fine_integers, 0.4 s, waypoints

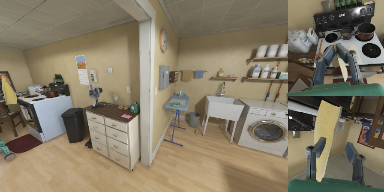R 390 110 971, 67 73 -17, -74 68 0, 47. L 539 193 1416, 90 6 -42, 7 -100 0, 3. Base. Camera 82 -2866 1519, 86 43 -28, 44 -90 0
39036,10978,97146,-7181,16314,6008,4718,53917,19264,141572,-26208,-910,-16695,282,0,0,0

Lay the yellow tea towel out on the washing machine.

41151,13112,90152,-7164,16312,6013,4718,53942,19202,141588,-26194,-891,-16696,0,-3,13,1
